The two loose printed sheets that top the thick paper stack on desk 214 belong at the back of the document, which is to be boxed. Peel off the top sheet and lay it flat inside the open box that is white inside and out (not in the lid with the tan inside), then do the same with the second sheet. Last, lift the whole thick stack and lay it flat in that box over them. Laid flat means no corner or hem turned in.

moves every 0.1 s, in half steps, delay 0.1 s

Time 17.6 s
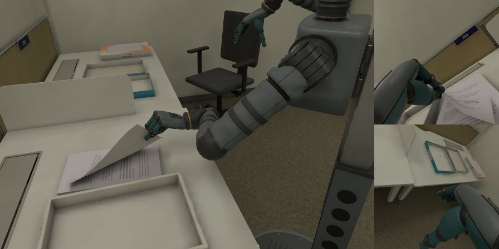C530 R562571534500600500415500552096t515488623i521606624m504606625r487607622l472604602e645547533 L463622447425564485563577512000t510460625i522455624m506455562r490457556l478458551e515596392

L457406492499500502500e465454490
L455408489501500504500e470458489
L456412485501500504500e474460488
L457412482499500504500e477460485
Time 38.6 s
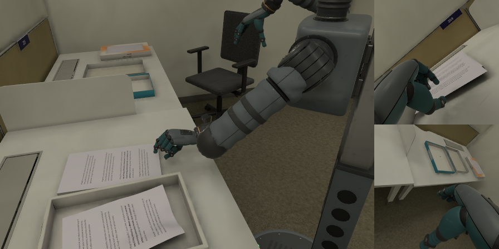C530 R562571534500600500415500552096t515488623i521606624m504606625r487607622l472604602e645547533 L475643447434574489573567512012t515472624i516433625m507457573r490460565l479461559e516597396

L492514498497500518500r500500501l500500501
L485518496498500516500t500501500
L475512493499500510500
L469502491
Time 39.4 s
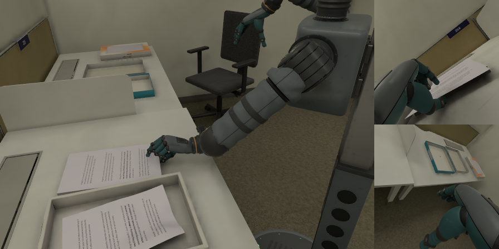C530 R562571534500600500415500552096t515488623i521606624m504606625r487607622l472604602e645547533 L467645446424564487563577510016t515475624i515431625m507457575r490460566l478461560e517598398

L495486496t500496499i500504499m500500499
L491494495t501491498i501508498m500500497r500500497l501499498
L487500496t500496500i500504500m500499500r500499500l501500500
L487500496m500500501r500500501
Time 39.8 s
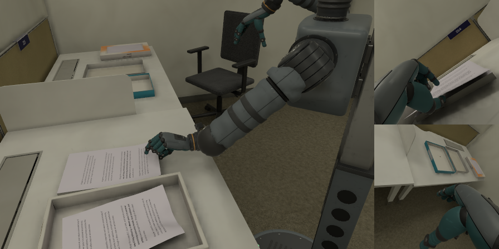C530 R562571534500600500415500552096t515488623i521606624m504606625r487607622l472604602e645547533 L466642446424564488563577510010t515471624i516435624m507457573r490460565l478461559e515597397

L493500496t499500501i499501501
Lt500498500i500502500
L501500498t500493498i501507498m500500498r500500498l500500498
Lt500498500i500502500m499500500r500500499l500500499
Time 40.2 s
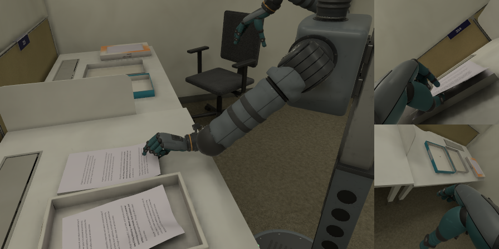C530 R562571534500600500415500552096t515488623i521606624m504606625r487607622l472604602e645547533 L464643445424564487563577510007t515469624i515437625m507457574r490460566l479461560e515597397

Lt500496499i500504499m500500499r500500499
Lt500499501i500501501m500500501r500500501l500500501
Lt500498501i500502501
Lt500498501i500502501
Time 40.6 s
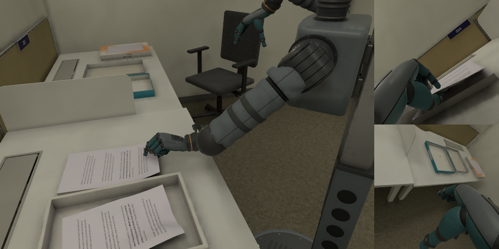C530 R562571534500600500415500552096t515488623i521606624m504606625r487607622l472604602e645547533 L464643446424564487563577510000t515464624i516442625m506457573r490460565l479461559e515597397

Lt500496500i501505500
Lt500495500i501506500
Lt500495500i501505500
L501494498t500495500i501506499
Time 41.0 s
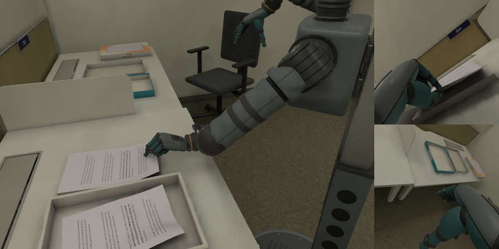C530 R562571534500600500415500552096t515488623i521606624m504606625r487607622l472604602e645547533 L464643446424564488563577510000t515461624i516446626m506457574r490460566l479461559e515597397

L499474498t500493499i501507498
L495450496
L493440494t500494498e475470485
L495440496t501489496i502512496m500500498r500499498l500500498
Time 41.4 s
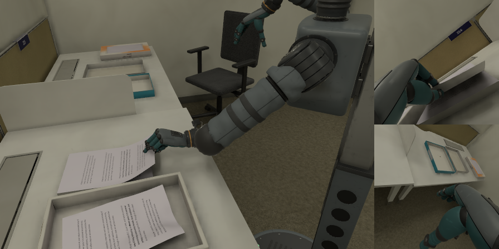C530 R562571534500600500415500552096t515488623i521606624m504606625r487607622l472604602e645547533 L463637446424564488563577510000t515460626i517446626m506457574r490460566l479461559e513594395

L495442496t501486494i502516494m500500497r500500497l501500497
L495446496m500500497r500500497
L497466497m500500497r500500497l501499497
L501488498t501485495m500500497r500500497
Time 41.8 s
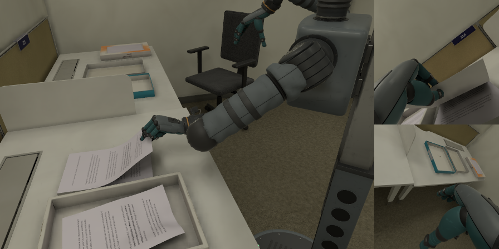C530 R562571534500600500415500552096t515488623i521606624m504606625r487607622l472604602e645547533 L462624445424564488563577510000t515460625i516447626m506457571r490460563l479461557e509588391

L501498498m500500497r500500497l500500498
Lm500500497r500500497l500500498
Lm500500497l500500498
Lm500500497r500499497l500499498
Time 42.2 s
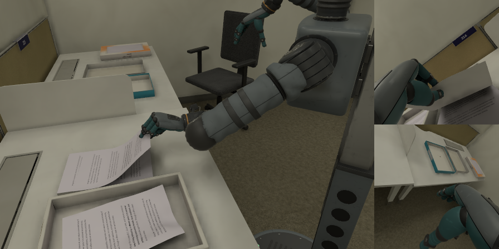C530 R562571534500600500415500552096t515488623i521606624m504606625r487607622l472604602e645547533 L462623445424564487563577510000t515460625i516447626m506457567r491460560l479460554e508588391

Lm500500497
Lm500499498l500499499
Lr499499499l500499499
Lm500499499
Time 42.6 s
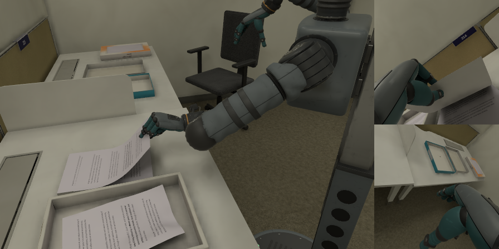C530 R562571534500600500415500552096t515488623i521606624m504606625r487607622l472604602e645547533 L462623445424564487563577510000t515460625i516447626m506456564r491459557l479459552e508588391

Lr499499499
Lr500498499
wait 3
L482458497499500502500
L463416498e475456487
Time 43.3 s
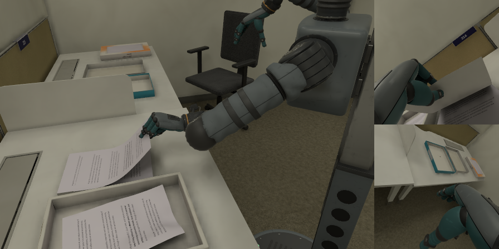C530 R562571534500600500415500552096t515488623i521606624m504606625r487607622l472604602e645547533 L462623445424564488563577510000t515460625i516447626m506455563r490457556l478458551e508588391

L456404494499500502500e471448484
L455408491499500504500e476450483
L456412487499500504500
L455412483501500504500
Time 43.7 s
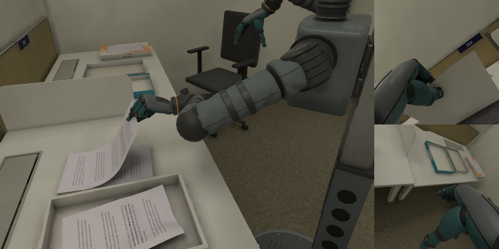C530 R562571534500600500415500553096t515488623i521606624m504606625r487607622l472604602e645547533 L451601444423562487562578510000t515460625i516447626m506455563r490457556l478458551e502575386

L454410480501500504500
L450406477501500504500
L449408473499500504500e491454479
L451414469499500504500e495456476
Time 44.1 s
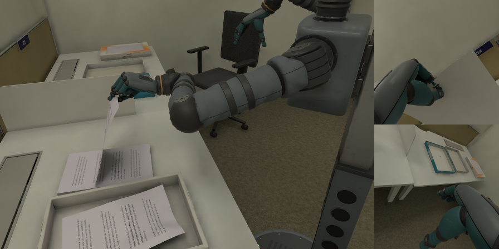C530 R562571533500600500415500552096t515488623i521606624m504606625r487607622l472604602e645547533 L442583441422561487560580510000t515460625i516447626m506455563r490457556l478458551e501569382

L455432462501502504500e499466473
L460454451e506478464
L468472437499498502500e511480455
L478488425500496500500
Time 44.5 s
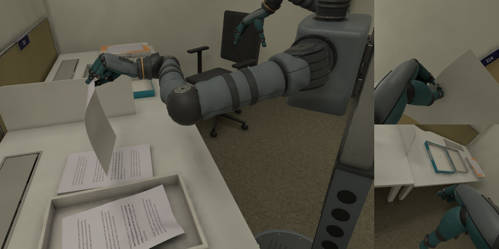C530 R562571534500600500415500552096t515488623i521606624m504606625r487607622l472604602e645547533 L430568431420559487558581510000t515460625i516447626m506455563r490457556l478458551e501559372

L487492413500496500500
L495494403501494498500
L499494396501492498500
L501494394501492498500
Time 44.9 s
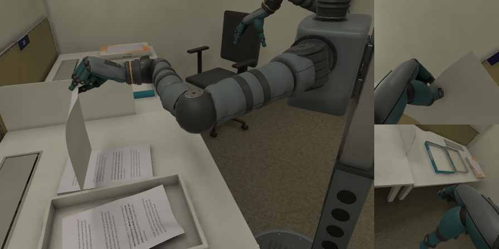C530 R562571533500600500415500552096t515488623i521606624m504606625r487607622l472604602e645547533 L428566414421559484558580511000t515460625i516447626m506455563r490457556l478458551e506558361

L504496397501492498500
L505496402501494498500
L502498413501496498500
L501498425501496498500
